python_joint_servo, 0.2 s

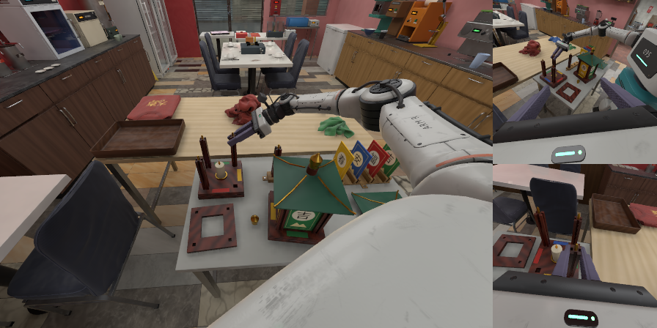R joints 88 48 -117 53 -9 54 -95, 647 -287 183, 39 73 -57, 88 -47 0, 23. L joints 45 65 -13 99 -47 90 -31, 415 236 436, 5 -90 -44, -94 -20 29, 128. Torso joints 397. Base. Head -32 45. Camera 139 -43 608, 60 -37 -71, -53 -85 0
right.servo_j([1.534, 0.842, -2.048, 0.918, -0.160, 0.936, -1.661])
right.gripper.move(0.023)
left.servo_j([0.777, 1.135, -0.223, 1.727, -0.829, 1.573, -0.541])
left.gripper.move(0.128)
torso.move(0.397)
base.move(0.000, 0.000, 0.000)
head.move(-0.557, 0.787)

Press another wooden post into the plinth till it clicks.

right.servo_j([1.505, 0.827, -2.046, 0.897, -0.152, 0.927, -1.688])
right.gripper.move(0.000)
left.servo_j([0.780, 1.133, -0.226, 1.725, -0.831, 1.573, -0.541])
head.move(-0.554, 0.787)
